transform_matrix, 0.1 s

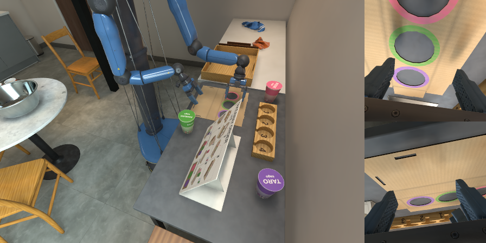R 380 64 68, 54 19 -82, -33 94 0, 94. L 564 203 65, 11 -35 -93, 94 33 -1, 94. Base. Camera 925 -659 792, -49 50 -72, 76 65 -6
right matrix: -0.773 -0.329 0.542 0.380 -0.269 0.944 0.189 0.064 -0.574 0.000 -0.819 0.068; gripper: 0.094
left matrix: -0.310 0.944 0.112 0.564 0.876 0.329 -0.354 0.203 -0.371 -0.012 -0.929 0.065; gripper: 0.094
base: 0.000 0.000 0.000

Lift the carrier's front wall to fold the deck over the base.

right matrix: -0.774 -0.328 0.542 0.385 -0.268 0.945 0.188 0.066 -0.574 0.000 -0.819 0.049
left matrix: -0.304 0.950 0.077 0.573 0.910 0.313 -0.271 0.205 -0.282 -0.013 -0.959 0.056
